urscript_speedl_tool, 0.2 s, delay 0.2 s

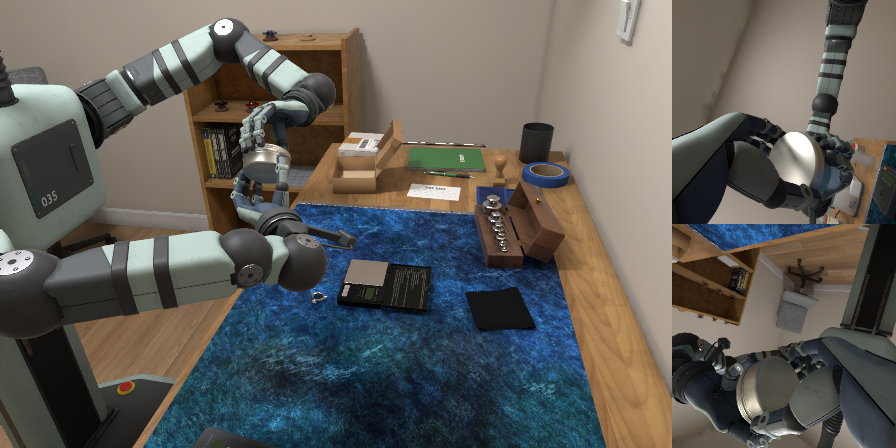R -116 295 694, 1 -59 80, -69 58 44, 63, tips 9 1 104, 20 76 106, 3 78 105, -11 73 102. L -120 279 715, -6 62 -79, 54 68 49, 65, tips 13 -1 105, 17 -78 106, 3 -79 105, -11 -75 102. Camera 562, -2 49 87, 100 5 0

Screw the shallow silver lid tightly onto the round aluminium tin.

speedl(in_tool([0.000, 0.000, 0.000, 0.00, 0.00, 0.00]), a=5) # right
rq_move(39) # right
set_thumb([0.001, -0.020, -0.003]) # right
set_index([0.001, 0.017, 0.000]) # right
set_middle([0.000, 0.019, 0.000]) # right
set_ring([0.000, 0.019, 0.000]) # right
speedl(in_tool([0.000, 0.000, 0.000, 0.00, 0.00, 0.00]), a=5) # left
rq_move(96) # left
set_thumb([0.008, -0.003, 0.001]) # left
set_index([-0.003, -0.008, 0.002]) # left
set_middle([0.000, 0.000, 0.000]) # left
set_ring([0.000, 0.000, 0.000]) # left
